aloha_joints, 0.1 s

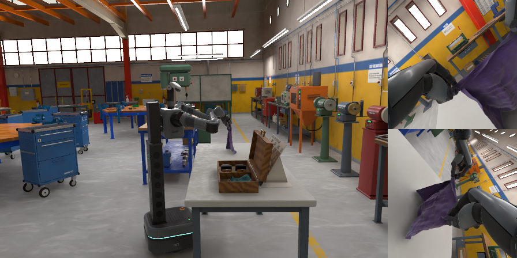R joints 52 66 -46 132 49 -62 18, 561 -79 1045, 41 -11 -91, 57 81 16, 0, tips 16 41 124, 24 51 125, 6 52 125, -14 42 56. L joints 78 80 -87 118 27 -27 76, 646 122 1039, 39 -19 -90, -81 40 -43, 0, tips 20 -44 121, 25 -60 125, 6 -51 122, -14 -43 56. Torso joints 620. Base. Camera -480 -2454 1429, 28 95 -15, 96 -29 -3
[1.367, 1.391, -1.521, 2.061, 0.465, -0.465, 1.324, 0.00, 0.020, -0.044, 0.121, 0.025, -0.060, 0.125, 0.006, -0.051, 0.122, -0.014, -0.043, 0.056, 0.909, 1.145, -0.809, 2.299, 0.851, -1.082, 0.321, 0.00, 0.016, 0.041, 0.124, 0.024, 0.051, 0.125, 0.006, 0.052, 0.125, -0.014, 0.042, 0.056, 0.620, 0.000, 0.000, 0.000]

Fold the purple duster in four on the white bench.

[1.316, 1.430, -1.522, 2.124, 0.426, -0.497, 1.347, 0.00, 0.019, -0.062, 0.113, 0.023, -0.043, 0.119, 0.006, -0.044, 0.119, -0.013, -0.042, 0.056, 0.862, 1.139, -0.831, 2.354, 0.806, -1.096, 0.372, 0.00, 0.020, 0.069, 0.111, 0.023, 0.036, 0.119, 0.006, 0.038, 0.118, -0.013, 0.042, 0.056, 0.620, 0.000, 0.000, 0.000]
